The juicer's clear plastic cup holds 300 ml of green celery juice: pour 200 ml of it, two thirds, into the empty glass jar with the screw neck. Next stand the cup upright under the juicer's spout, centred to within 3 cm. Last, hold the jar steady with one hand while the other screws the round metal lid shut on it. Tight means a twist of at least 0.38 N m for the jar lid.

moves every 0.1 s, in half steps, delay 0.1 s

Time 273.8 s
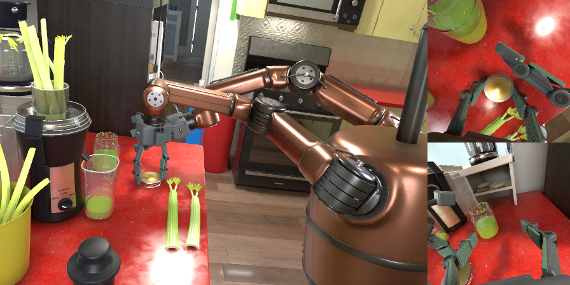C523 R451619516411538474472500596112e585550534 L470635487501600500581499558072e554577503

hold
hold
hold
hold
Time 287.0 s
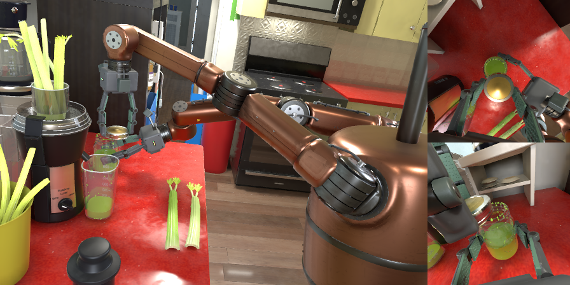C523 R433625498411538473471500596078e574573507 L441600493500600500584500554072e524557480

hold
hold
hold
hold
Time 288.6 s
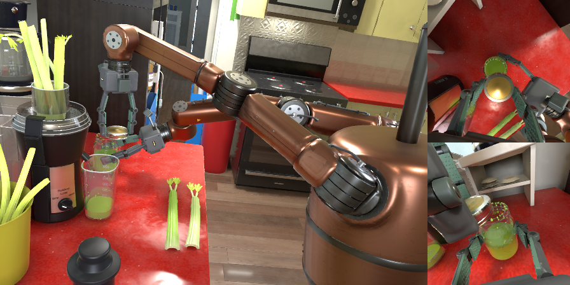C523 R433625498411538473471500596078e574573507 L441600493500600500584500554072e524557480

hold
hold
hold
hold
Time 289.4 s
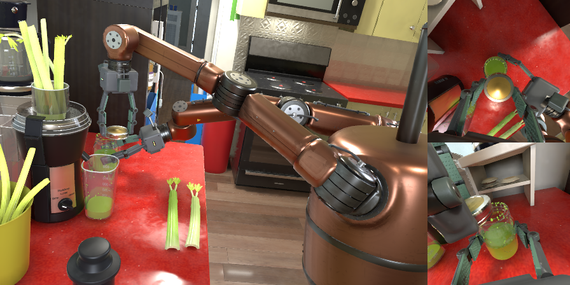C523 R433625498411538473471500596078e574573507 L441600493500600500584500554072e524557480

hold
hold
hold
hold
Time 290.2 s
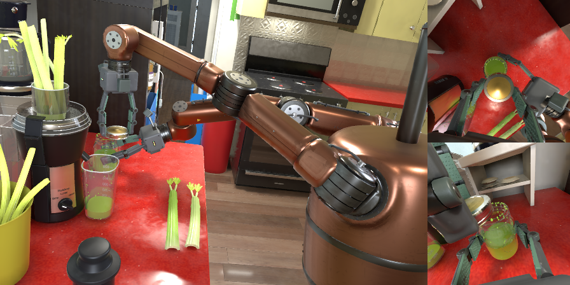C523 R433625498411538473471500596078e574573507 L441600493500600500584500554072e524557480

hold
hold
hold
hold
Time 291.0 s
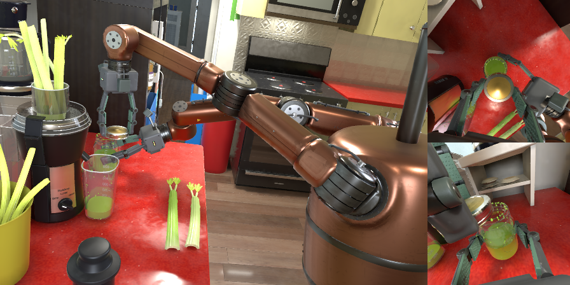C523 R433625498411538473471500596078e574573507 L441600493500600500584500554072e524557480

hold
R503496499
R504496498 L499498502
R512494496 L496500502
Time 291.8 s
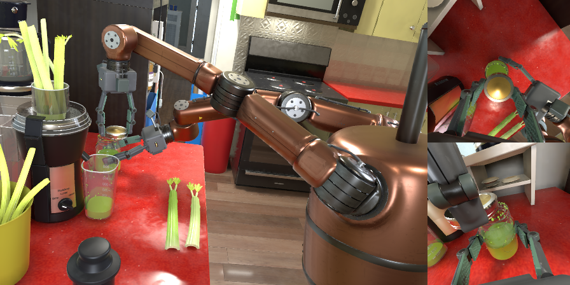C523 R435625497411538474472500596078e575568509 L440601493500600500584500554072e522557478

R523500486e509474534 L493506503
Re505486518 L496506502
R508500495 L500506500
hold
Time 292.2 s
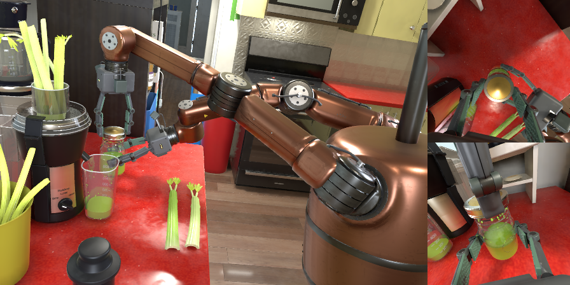C523 R439625494411538474471500596078e577562515 L438602494500600500584500554072e521558477

L502502501
hold
hold
hold
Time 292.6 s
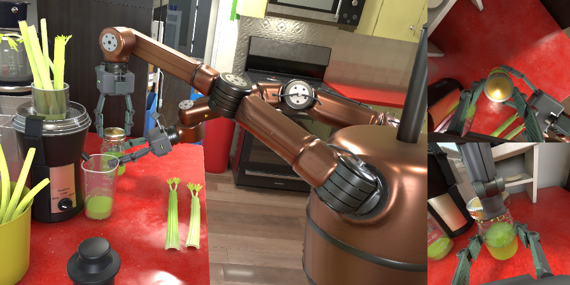C523 R439625494411538473471500596078e577562515 L438602494500600500584500554072e521558477

hold
L503500499
L503502499
L501506498
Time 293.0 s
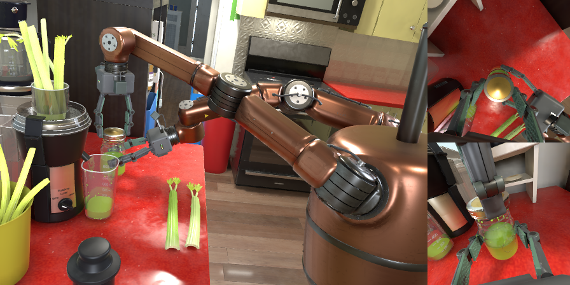C523 R439625494411538473471500596078e577562515 L438602494500600500584500554072e521558477

L501510498
L501512498
L501514498
L503512499
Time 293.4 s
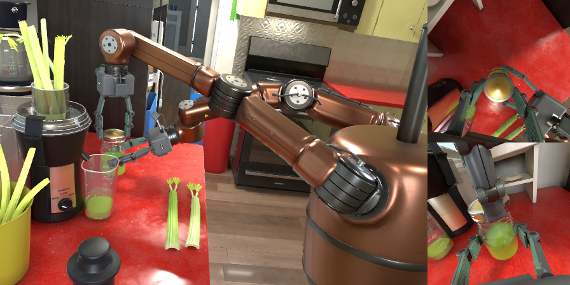C523 R439625494411538473471500596078e577562515 L438604494500600500584500554072e521559478

L500512500
L502512501
L500512500
L503510499
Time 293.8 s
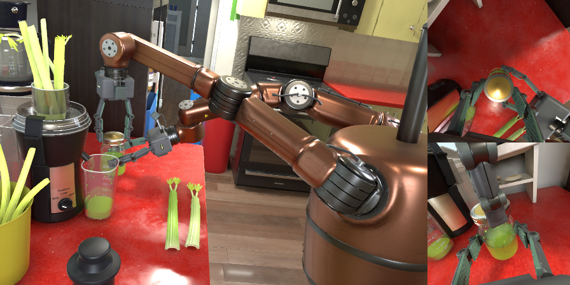C523 R439625494411538473471500596078e577562515 L438606494500600500584500554072e522561479

L500498500500500500500
hold
hold
hold
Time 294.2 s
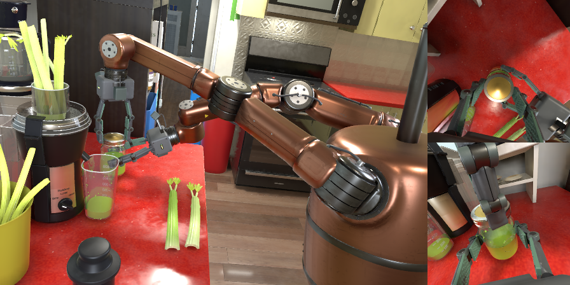C523 R439625494411538473471500596078e577562515 L439607494500600500584500554072e521561479

hold
hold
hold
hold
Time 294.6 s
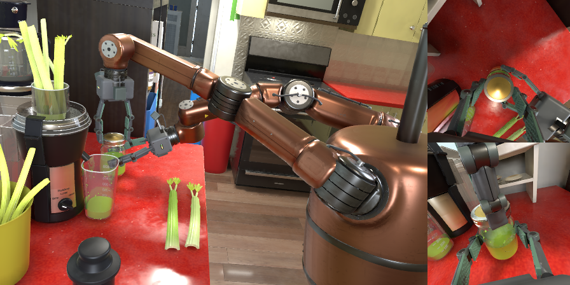C523 R439625494411538473471500596078e577562515 L438607494501600500584499554072e521561478

hold
hold
hold
hold
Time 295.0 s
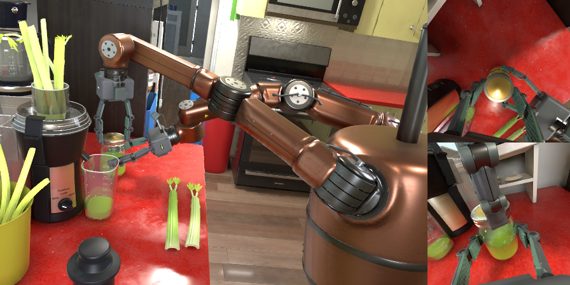C523 R439625494411538473471500596078e577562515 L438607494501600500584499554072e521561478

L500500500499504502500
L500502500499530502500
L500502500499560502500
L500504500499588502500
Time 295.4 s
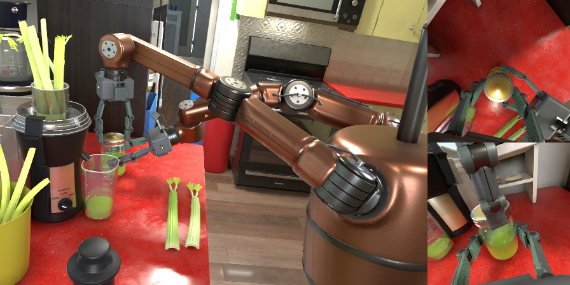C523 R439625494411538474471500596078e577562515 L439607494500600500586500551072e521561478

L500504500500604500500
L500506500500612500500
L500506500500614500500
L502504501500616500500
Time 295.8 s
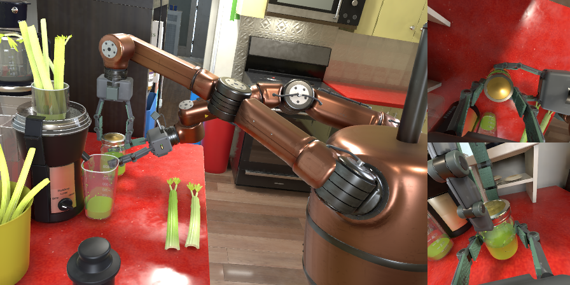C523 R439625494411538474471500596078e577562515 L438607494500600500600500498072e521562478

L502504501500616500500
L502506501500616500500
L502506501500614500500
L502508501500614500500
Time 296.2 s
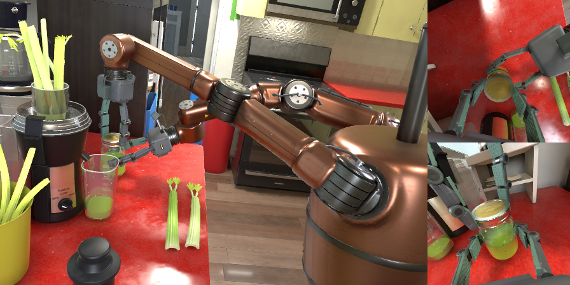C523 R439625494411538474471500596078e577562515 L438607494500600499577500437072e521562479

L502508501500616500500
L503510499501616498500
L503510499501616498500
L503510499499614497500
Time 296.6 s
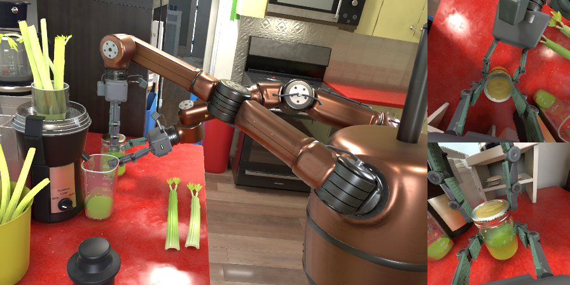C523 R439625494411538474471500596078e577562515 L438607494499600500522500402072e521563479

L503510499499614497500
L501512498499616497500
L501512498501616498500
L501512498500616500500
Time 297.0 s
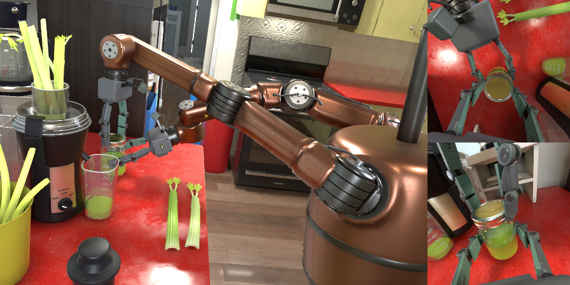C523 R439625494411538474471500596078e577562515 L438607494500600500458500409072e521564479

L501512498498614499500
L501512498498614499500
L501514498498614499500
L501514498498616499500
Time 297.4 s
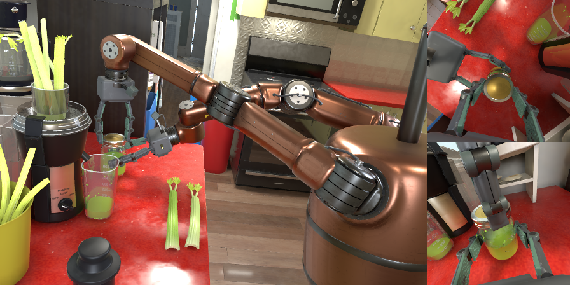C523 R439625494411538474471500596078e577562515 L439607494499600500411500455072e521565480

L501512498498616499500
L501512498498616499500
L499512497498614499500
L499512497498606499500
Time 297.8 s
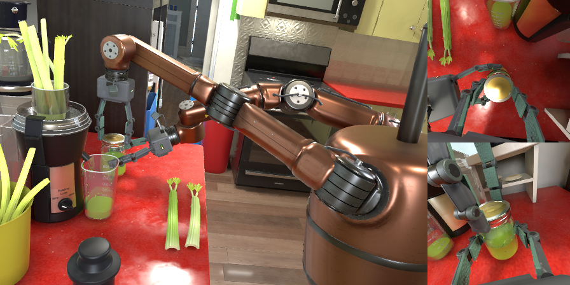C523 R439625494411538474471500596078e577562515 L439608494499600500402499520072e521566480

L498512499498592499500
L498512499498574499500
L498510499498556499500
L498510499498538499500
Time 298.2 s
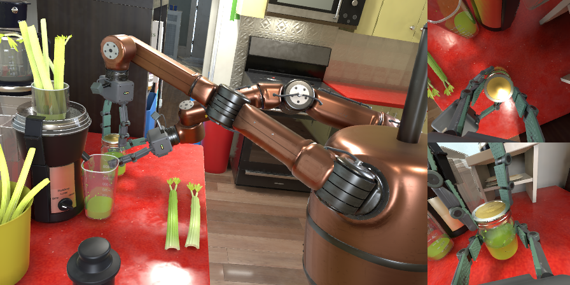C523 R439625494411538474472500596078e577562515 L439608494499600500427500568072e521567480

L498510499498522499500
hold
hold
hold
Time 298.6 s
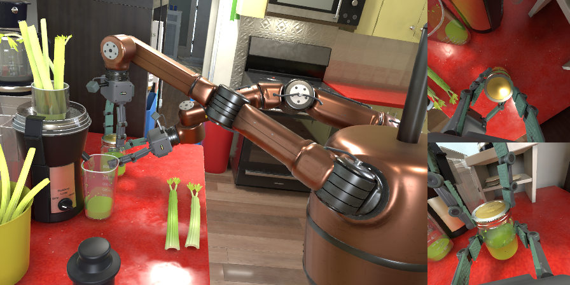C523 R439625494411538475473500596078e577562515 L439608494500600500438500578072e521567480

hold
hold
hold
hold
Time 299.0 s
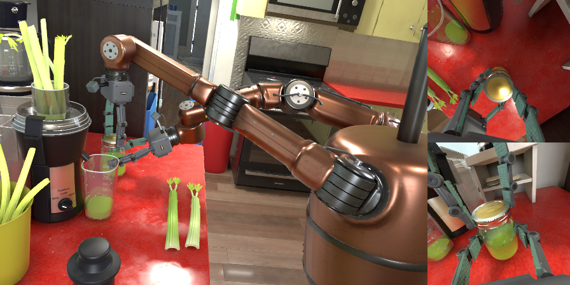C523 R439625494411538475473500596078e577562515 L439608494500600500438500578072e521567480

hold
hold
hold
hold
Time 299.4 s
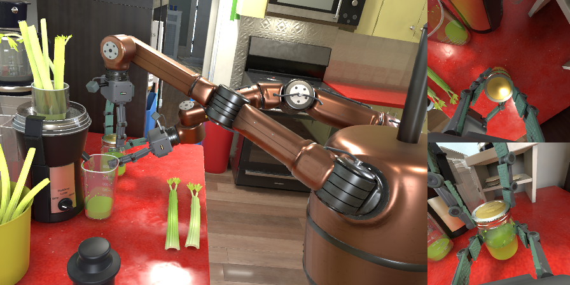C523 R439625494411538475473500596078e577562515 L439608494500600500438500578072e521567480

hold
L498510499500504500500
hold
hold
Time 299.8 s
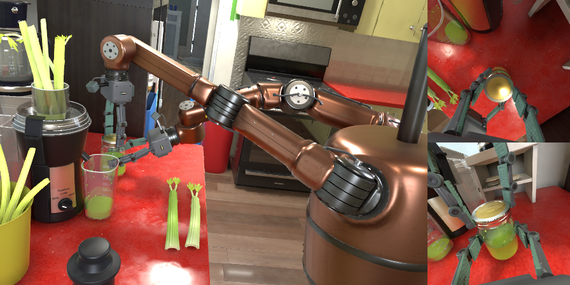C523 R439625494411538475473500596078e577562515 L439608494500600500438500578072e521567480

hold
hold
hold
hold
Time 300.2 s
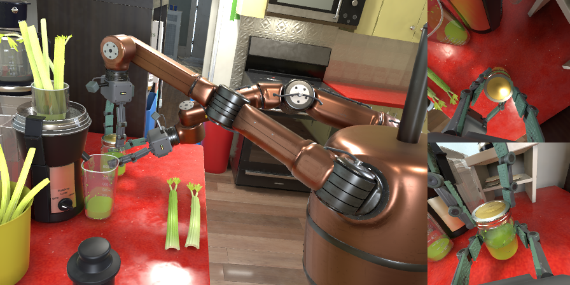C523 R439625494411538475473500596078e577562515 L439608494499600500438500579072e521567480

hold
hold
hold
hold
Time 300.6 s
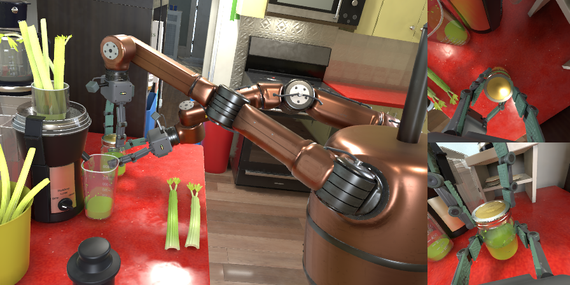C523 R439625494411538475473500596078e577562515 L439608494499600500438500579072e521567480

L500500500500500500500
hold
hold
hold
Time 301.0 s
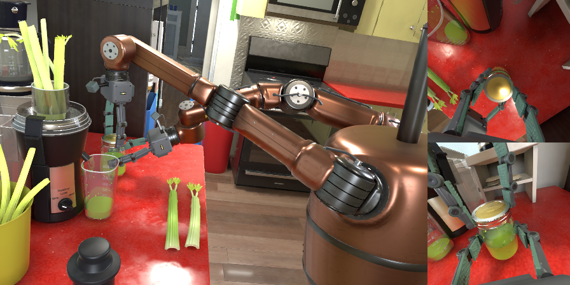C523 R439625494411538474472500596078e577562515 L439608494499600500438500578072e521567480

hold
R500498500500498500524 L500500500500502500523
hold
hold
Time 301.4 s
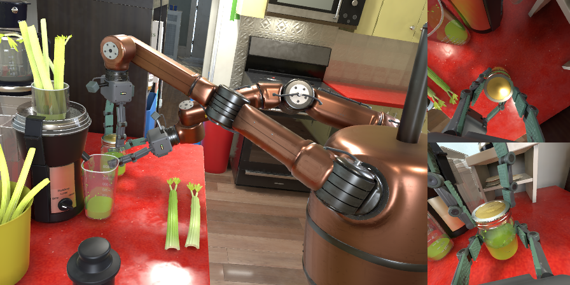C523 R439625494411538474472500596078e577562515 L439608494499600500438500578073e521567480

R502500501
hold
hold
R506498502 L500496500
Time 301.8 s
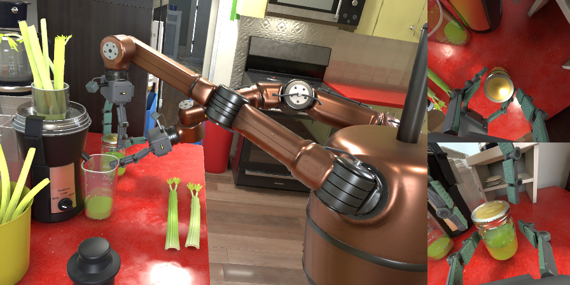C523 R439625494411538473471500596102e577562515 L439608494499600500438500579095e521567480

R514496504 L500492500500502500500
R533492512 L504476498502504501500
R555486519 L508454495503502507500
R579478525 L514432493509502515500
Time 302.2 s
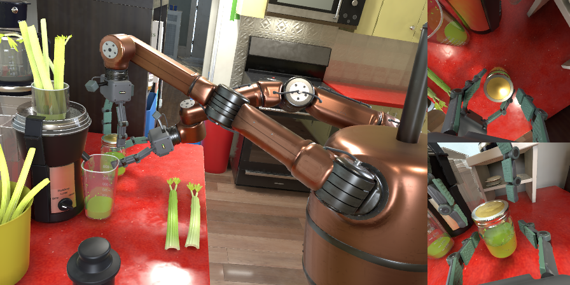C523 R441625495411538473471500596102e578560519 L438607494500600500439500579095e521567479

R597466530 L524416489514500526500
R608458532 L533410486519500536500
R610452533e578454622 L541410481524500544500e599496575
R598454529 L540418479524500544500e602494567
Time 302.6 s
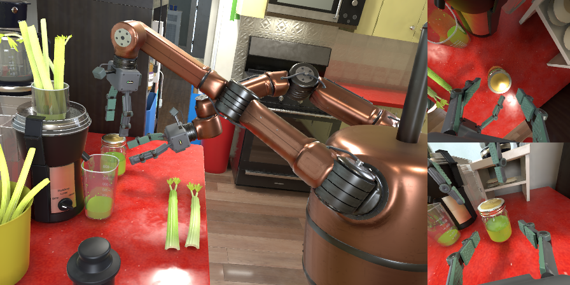C523 R455621500411538474472500596102e587553541 L441594492487599508440486579095e529564487

R580460524 L539430477520500539500e586492551
R555472514 L529448481515498529500e557498533
R529488510 L517468489510498518500e536498519
R512496503 L506484494e516500508
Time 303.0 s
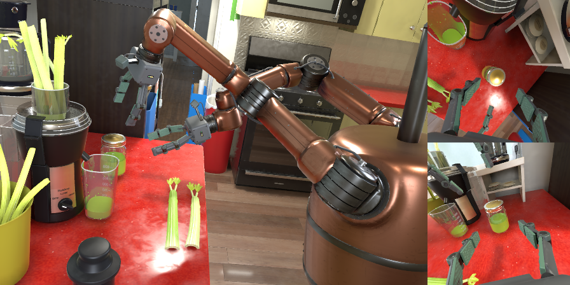C523 R470613504411538474471500596102e598547555 L448582489464591521447462576095e545563496

L501492498501500503500
hold
hold
hold
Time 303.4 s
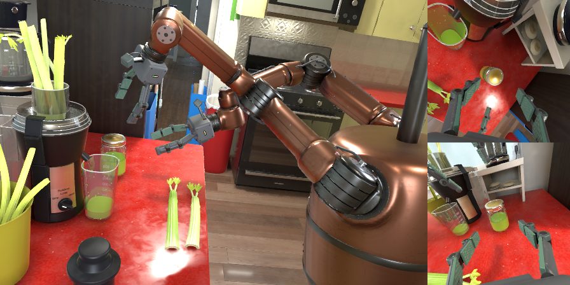C523 R471613504411538473471500596102e599546556 L448580488461589522448458575095e547563497

hold
hold
hold
hold
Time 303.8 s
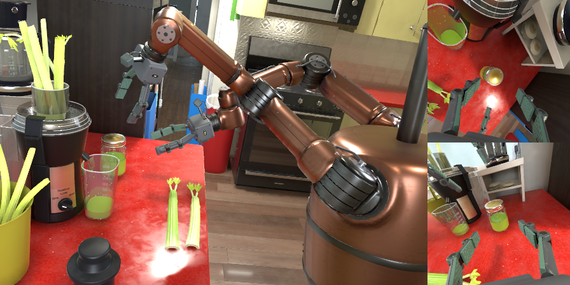C523 R471613504411538473471500596102e599546555 L448580488461589522448459575095e547563497

hold
hold
hold
hold
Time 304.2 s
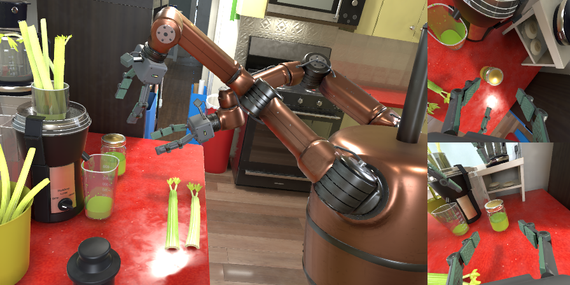C523 R471613504411538473471500596102e599546555 L448580488461589522448459575095e547563497

hold
hold
hold
hold
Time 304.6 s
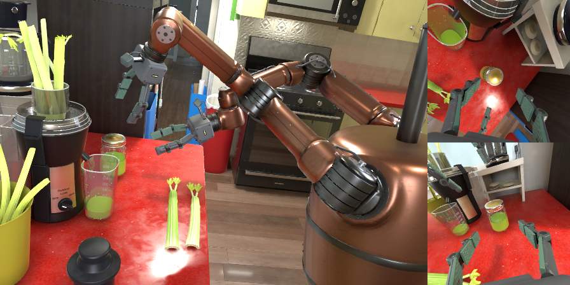C523 R471613504411538473471500596102e599546555 L448580488461589522448459575095e547563497

hold
hold
hold
hold
